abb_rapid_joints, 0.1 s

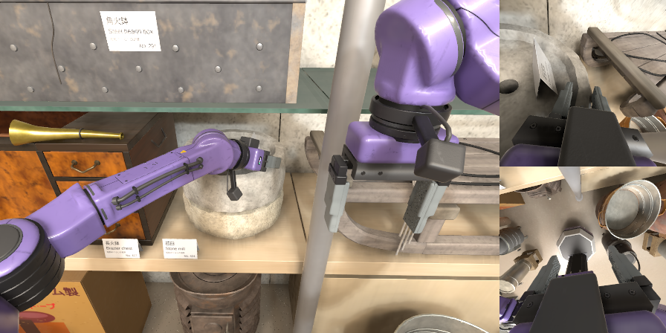R joints 143 40 78 97 81 137 -172, 391 -149 331, 0 0 -100, 0 -100 0, 94. L joints 103 16 84 61 -72 -36 22, 740 -37 222, 66 -60 -46, -62 -78 13, 39. Torso joints 532. Camera 135 6 553, 87 1 -50, 1 -100 0
T_ROB_R: MoveAbsJ [143.4,40.2,77.9,97.1,81.5,137.3,-172.4], vmax, fine, tool0;
T_ROB_R: g_MoveTo 94.0;
T_ROB_L: MoveAbsJ [102.8,16.0,83.7,60.9,-72.4,-36.4,22.3], vmax, fine, tool0;
T_ROB_L: g_MoveTo 39.0;
Set_torso [532.1];

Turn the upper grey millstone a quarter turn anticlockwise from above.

T_ROB_R: MoveAbsJ [143.1,40.4,77.4,96.6,81.3,137.2,-173.2], vmax, fine, tool0;
T_ROB_L: MoveAbsJ [103.4,14.5,82.4,60.0,-73.0,-36.6,24.7], vmax, fine, tool0;
T_ROB_L: g_MoveTo 29.1;
